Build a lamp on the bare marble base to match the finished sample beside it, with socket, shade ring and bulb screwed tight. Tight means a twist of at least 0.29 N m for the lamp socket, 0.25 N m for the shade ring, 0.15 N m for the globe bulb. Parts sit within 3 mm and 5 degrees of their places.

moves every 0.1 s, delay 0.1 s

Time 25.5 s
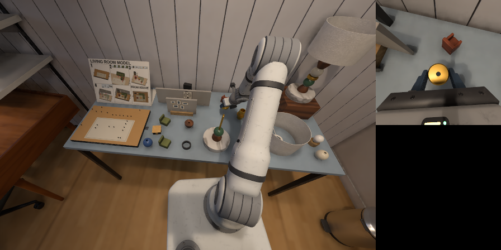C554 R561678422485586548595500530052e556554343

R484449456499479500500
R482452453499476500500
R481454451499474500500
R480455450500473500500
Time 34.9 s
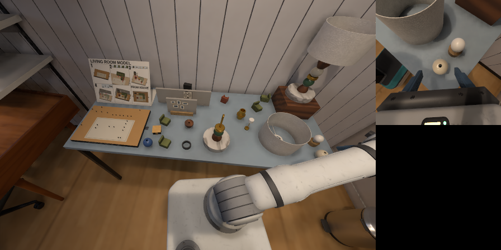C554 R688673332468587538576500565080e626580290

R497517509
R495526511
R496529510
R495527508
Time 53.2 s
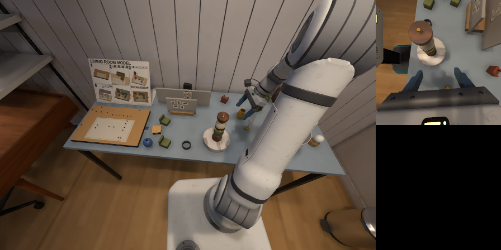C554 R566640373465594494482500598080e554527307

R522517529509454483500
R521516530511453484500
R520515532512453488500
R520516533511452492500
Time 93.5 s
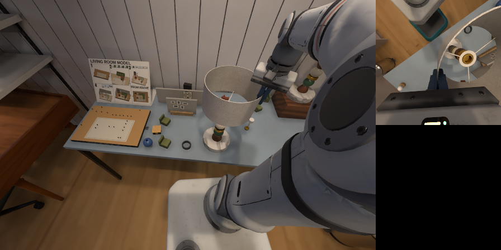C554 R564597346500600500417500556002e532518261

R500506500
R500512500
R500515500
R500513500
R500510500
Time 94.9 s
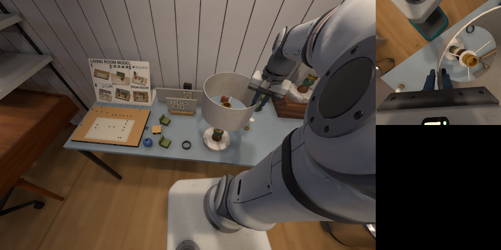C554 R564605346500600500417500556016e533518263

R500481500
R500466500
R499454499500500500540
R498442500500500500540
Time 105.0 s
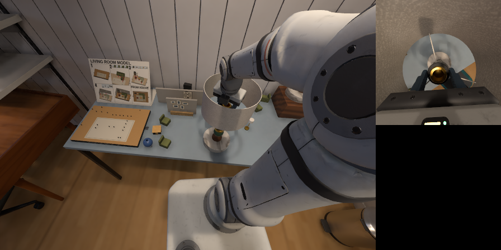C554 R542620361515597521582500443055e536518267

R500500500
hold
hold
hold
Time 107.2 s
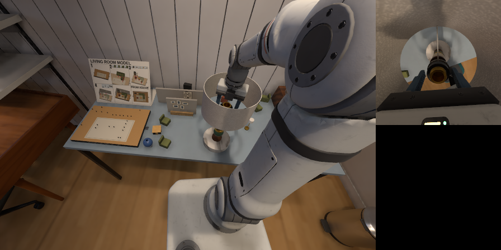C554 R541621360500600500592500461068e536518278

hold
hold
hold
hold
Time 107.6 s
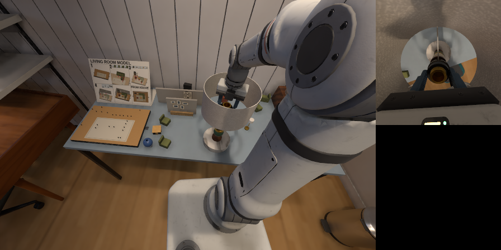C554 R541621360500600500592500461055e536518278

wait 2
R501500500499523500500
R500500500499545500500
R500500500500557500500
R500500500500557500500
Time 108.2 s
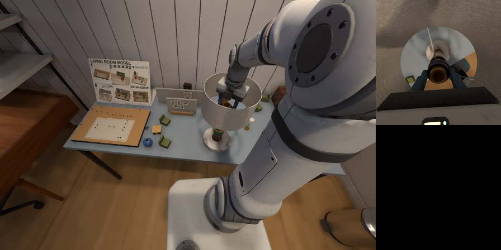C554 R541621360500600500577500436055e536518278

R500500500500557501504
R500500500500557501500
R500500500500558501500
R500500500500558501500
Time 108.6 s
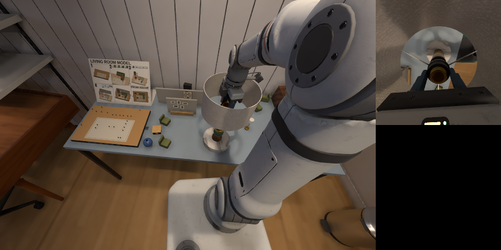C554 R541621360500600500507500400055e536518278

R500500500500558501500
R500500500500557501500
R500500500500557501500
R500500500500558501500
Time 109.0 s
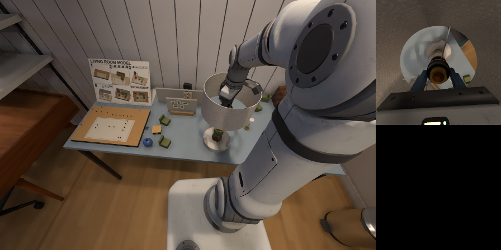C554 R541621360500600500432500427055e536518278

R500500500500558501500
R501500500500557501500
R501500500500557501500
R501500501500558501500
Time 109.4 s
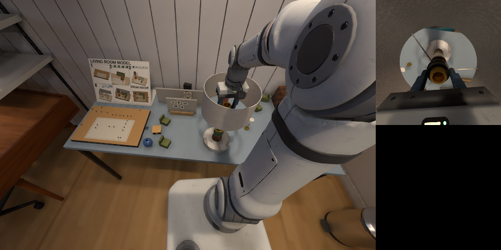C554 R541621360501600500400501499055e536518278

R501500501500558501500
R501500500501557501500
R501500500501557501500
R501500500501558501500
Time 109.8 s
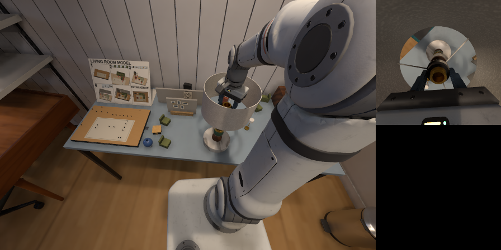C554 R541621360501600500431501572055e536518278

R501500500501558501500
R501500500501557501500
R501500500501557501500
R501500500501558500500
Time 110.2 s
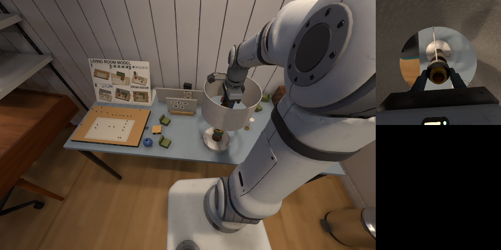C554 R541621360500600499505501600055e536518279

R501500500501558500500
R501500500501557500500
R501500500501557500500
R501500500500554500500
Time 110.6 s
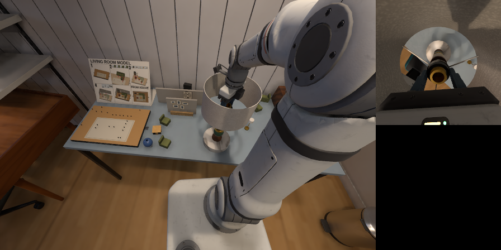C554 R541621360500600499576501565055e536518279

R501500500500535500500
R501500500500514499500
hold
hold
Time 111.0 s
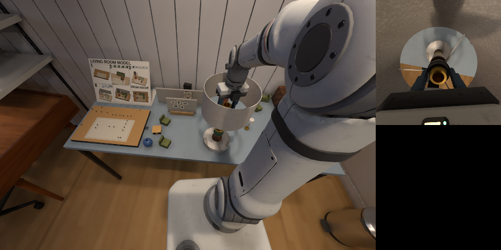C554 R541621360500600500598500520055e536518279

R501500500500500500510
hold
hold
hold
R499500500500496499500
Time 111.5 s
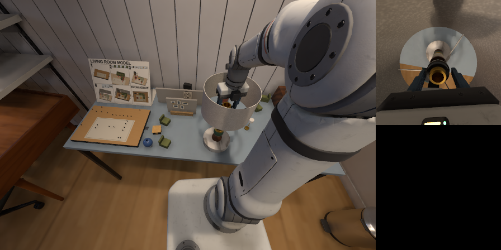C554 R542622360500600500598500519065e536518279

R499500500500479499500
R499500500500460500500
R500500500500449500500
R500500500500447500500
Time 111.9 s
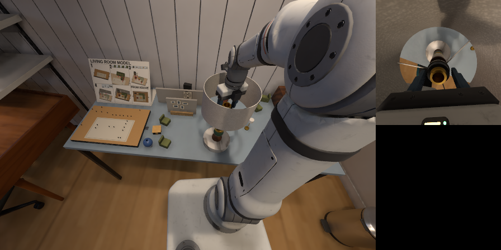C554 R541622360500600500589500546065e536518279

R500499500500447500500
R500499500500447500500
R500500500500446500500
R500500500500446499500
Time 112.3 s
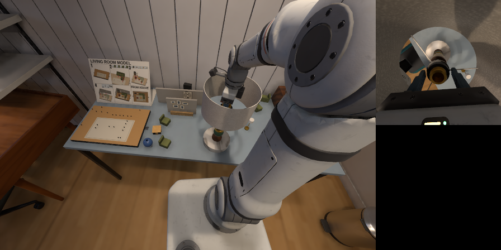C554 R541621360500600500534500594065e536518278

R500500500500447499500
R500500500500447500500
R500500500500447500500
R500500500500446500500
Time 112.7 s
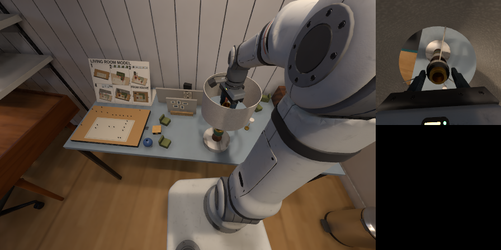C554 R541622360500600500460500592065e536518278

R500500499500446500500
R500500499500447500500
R500500500500447499500
R500499500500447499500
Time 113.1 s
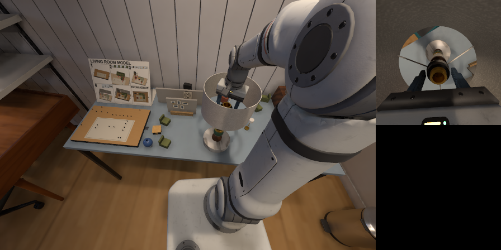C554 R541622360500600500408500539065e536518278

R500499500500446499500
R500500500500446500500
R500500500500447500500
R500500500500447500500
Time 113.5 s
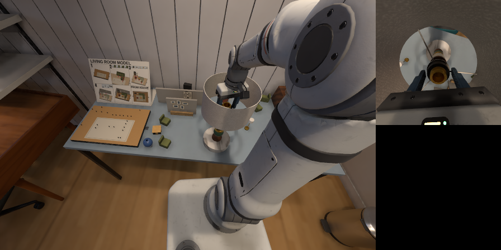C554 R541621360500600500407500464065e536518278

R500500500500447499500
R500500500500447499500
R500500500500447500500
R500500500500449500500
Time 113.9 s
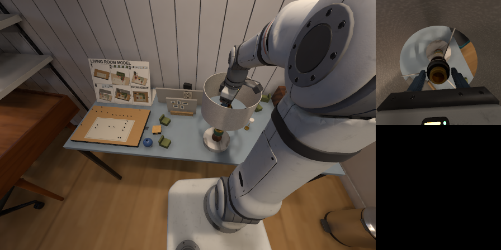C554 R541622360500600500456500410065e536518278

R500500500500459500500
R500500500500473500484
R500499500500487500500
hold
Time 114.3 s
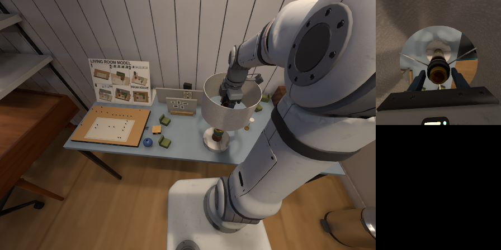C554 R541622360500600499512500401065e536518279

R500500500501503500500
R500500500501508500500
R500500500500523500492
R500500500500538500500
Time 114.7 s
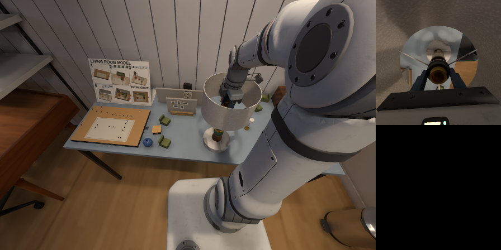C554 R541622360500600500511500401055e536518278

R500500500500549500500
R500500500500553500500
R500500500500555501500
R500500500500555501500
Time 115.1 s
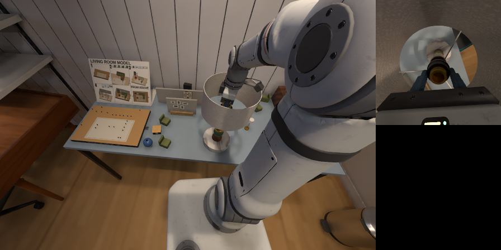C554 R541622360500600500451500413055e536518278

R500500500500555501500
R500500500500555501500
R500500500500555501500
R500500500500555501500
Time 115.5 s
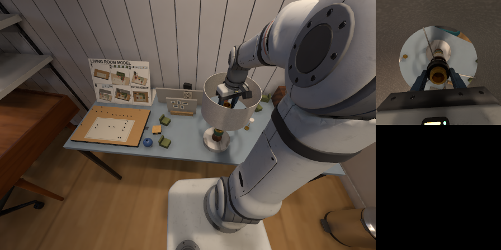C554 R541622360500600500404500472055e536518278

R500500500500556501500
R500500500500556501500
R500500500500555501500
R500500500501555501500
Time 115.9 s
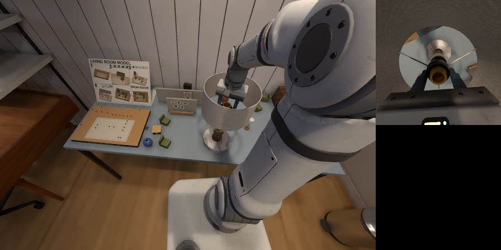C554 R541622360501600500412501548055e536518278

R500500500501555501500
R500500500501555501500
R500500500501555501500
R500500500501555501500
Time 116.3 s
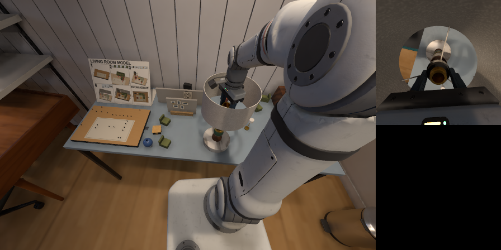C554 R541622360501600499471501596055e536518279

R500500500501555501500
R500500500501555500500
R500500500501555500500
R500500500501555500500
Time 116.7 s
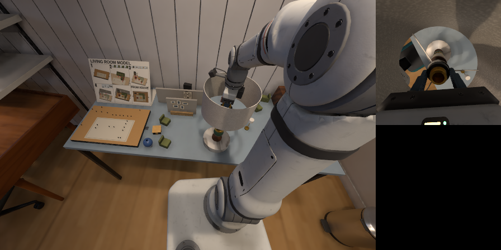C554 R541622360500600499547501588055e536518279

R500500500501555500500
R500500500501552500500
R500500500501534500500
hold
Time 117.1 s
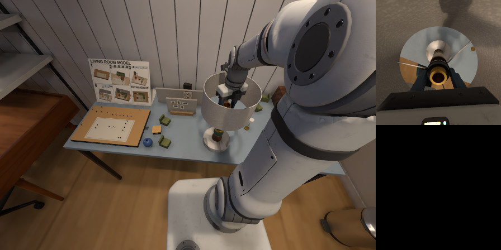C554 R541622360500600499595500531055e536518279

hold
R500500500500500500500
R500500500500500500510
hold
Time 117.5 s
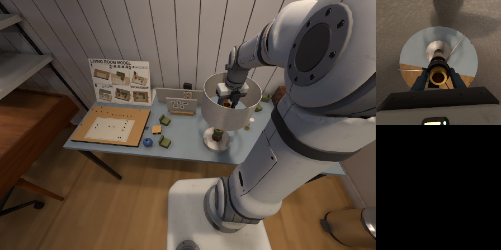C554 R541622360500600500598500520055e536518279

hold
hold
R500499500500497499500
R500499500500479499500
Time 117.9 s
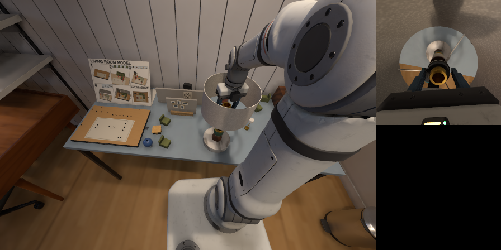C554 R541622360500600500598500520065e536518279

R500500500500460500500
R500500500500449500500
R500500500500447500500
R500500500500446500500
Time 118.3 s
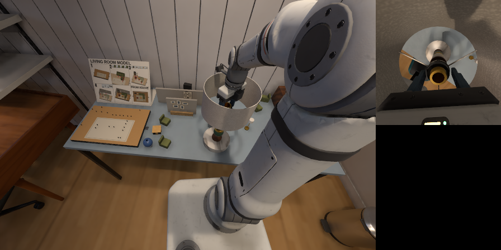C554 R541622360500600500573500569065e536518279

R500500500500447500500
R500500500500447499500
R500500500500447499500
R500500500500446500500
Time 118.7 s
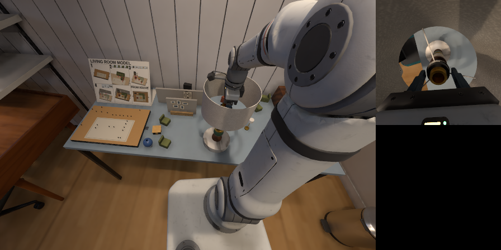C554 R541622360501600500506500600065e536518279

R500500500500446500500
R500499500500447500500
R500499500500447499500
R500500500500447499500
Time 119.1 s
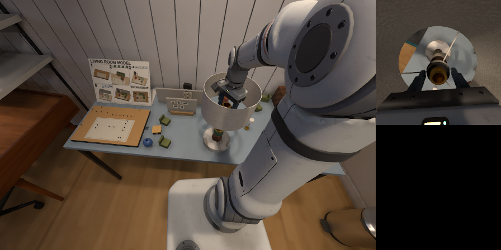C554 R541622360500600500436500577065e536518278

R500500500500446500500
R500500500500446500500
R500500500500447500500
R500500500500447499500
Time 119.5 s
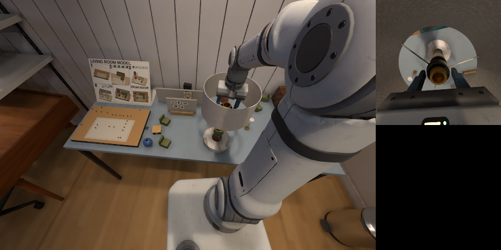C554 R541622360500600500401500511065e536518278

R500500500500447499500
R500500500500447500500
R500500500500447500500
R500500500500446500500
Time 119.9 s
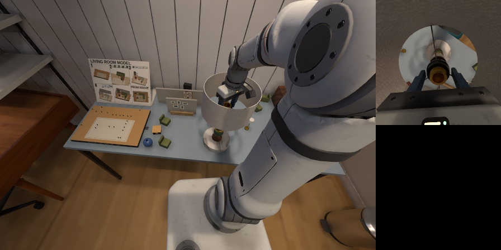C554 R541622360499600500420500440065e536518279

R500499500500446499500
R500499500500447499500
R500500500500449500500
R500500500500460500500
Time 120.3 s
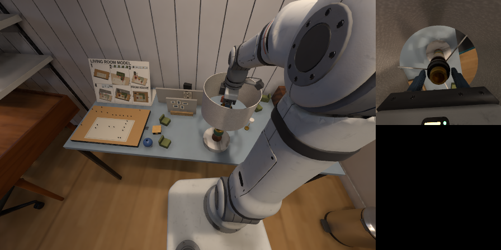C554 R541622360500600500483500402065e536518279

R501500500500473500484
R500500500501487500500
hold
R500500500500503500500
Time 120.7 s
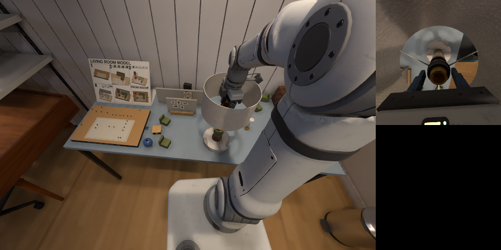C554 R541622360499600500516500401065e536518279

R500500500500508500500
R500500500500523500500
R500500500500538500500
R500500500500549500500
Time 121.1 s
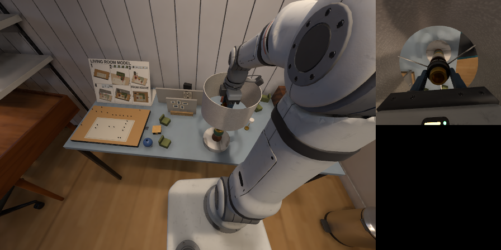C554 R541622360500600500494500400055e536518279

R500500500500553500492
R500500500500555501500
R500500500500555501500
R500500500500555501500
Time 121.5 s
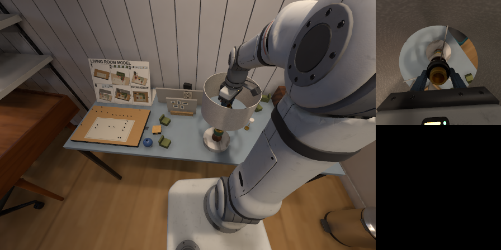C554 R541622360500600500428500431055e536518279

R500500500500555501500
R500500500500555501500
R500500500500555501500
R500500500500556501500
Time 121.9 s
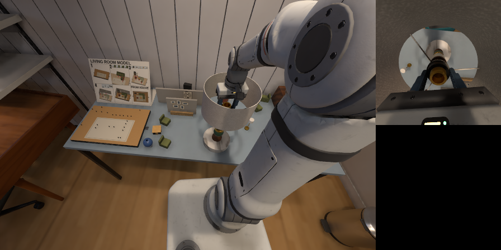C554 R541622360501600500400501501055e536518278

R500500500500556501500
R500500500500555501500
R500500500501555501500
R500500500501555501500
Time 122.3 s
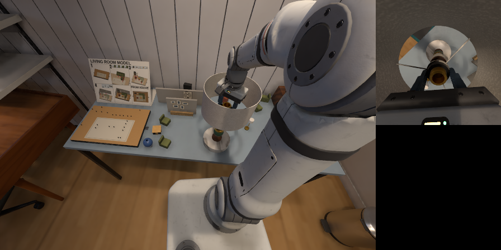C554 R541622360501600500430501571055e536518279

R500500500501555501500
R500500500501555501500
R500500500501555501500
R500500500501555501500
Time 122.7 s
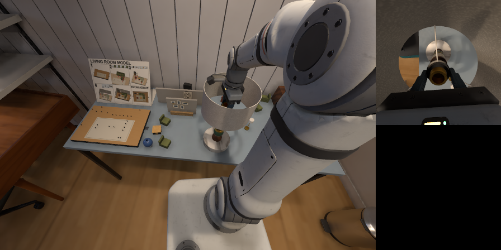C554 R541622360501600499500501600055e536518279

R500500500501555501500
R500500500501555500500
R500500500501555500500
R500500500501555500500
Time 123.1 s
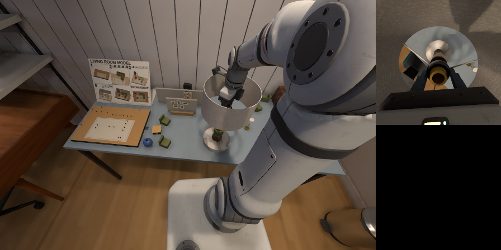C554 R541623360500600499570501571055e536518279

R500500500501552500500
R500500500500534500500
R500500500500514500500
hold
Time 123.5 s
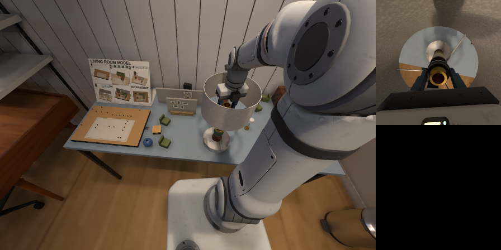C554 R541623360500600500598500520055e536518279

hold
R500499500500500499510
hold
hold
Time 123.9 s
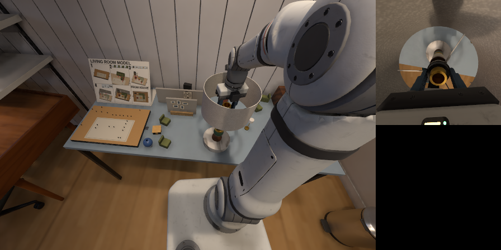C554 R541622360500600500598500519059e536518279

R500500500
R500500500500496500500
R500500500500479500500
R500500500500460500500
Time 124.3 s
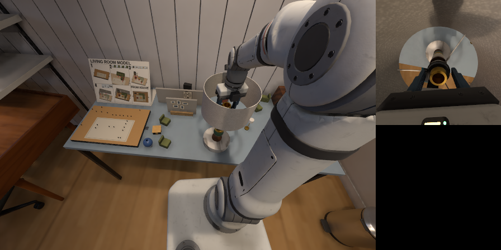C554 R541622360500600500597500523065e536518279

R500500500500449500500
R500500500500446500500
R500500500500446500500
R500500500500447500500
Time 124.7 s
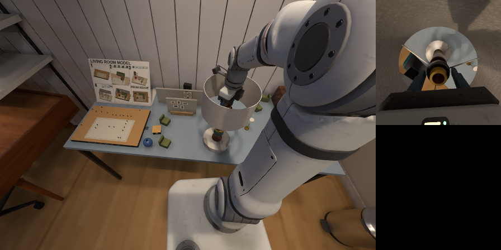C554 R541622360500600500558500581065e536518279

R500500500500447500500
R500500500500447499500
R500500500500446499500
R500500500500446500500
